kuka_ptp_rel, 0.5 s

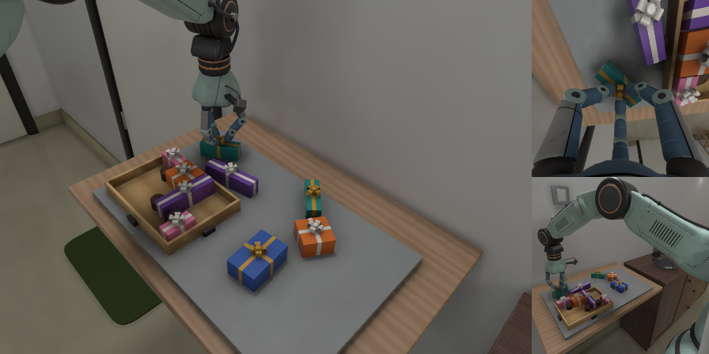R joints -29 52 64 -4 58 -117, 546 313 66, 0 0 -100, -85 52 0, 17, tips 0 -17 146, 13 8 146, -14 8 146. Torso joints 281. Base. Camera 222 -293 528, 46 61 -64, 81 -58 2

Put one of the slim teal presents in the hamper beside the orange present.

PTP_REL {A1 -0.80, A2 -8.13, A3 6.59, A4 -0.04, A5 1.52, A6 3.71}
GRIP(1.8)
SET_thumb({thumb_x 0.0, thumb_y 2.1, thumb_z -1.7})
SET_index({index_x -3.0, index_y -2.3, index_z -2.2})
SET_middle({middle_x 1.8, middle_y -1.9, middle_z -1.8})
